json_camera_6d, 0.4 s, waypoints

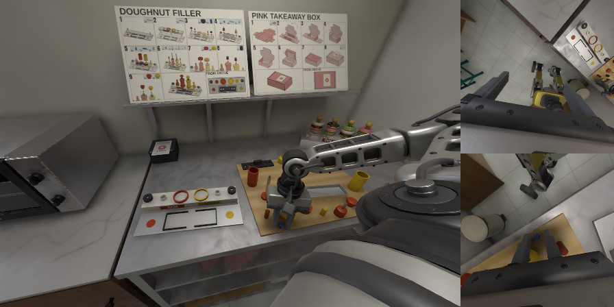R 158 215 472, -3 91 41, -99 -8 12, 27. L -335 1 27, 0 81 59, 79 -36 49, 110. Base. Head -38 36. Camera 485, 0 -81 -59
{"right": {"position": [0.158, 0.215, 0.472], "rotation": [-0.141, 0.405, -0.904, -0.990, -0.084, 0.117], "gripper": 0.027}, "left": {"position": [-0.335, 0.001, 0.027], "rotation": [-0.609, -0.466, 0.641, 0.793, -0.359, 0.493], "gripper": 0.110}, "base": [0.000, 0.000, 0.000], "head": [-0.655, 0.629]}

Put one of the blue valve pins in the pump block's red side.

{"right": {"position": [0.158, 0.215, 0.472], "rotation": [-0.141, 0.396, -0.907, -0.990, -0.082, 0.118], "gripper": 0.000}, "left": {"position": [-0.335, 0.001, 0.027], "rotation": [-0.609, -0.466, 0.641, 0.793, -0.359, 0.493], "gripper": 0.110}, "base": [0.000, 0.000, 0.000], "head": [-0.654, 0.628]}
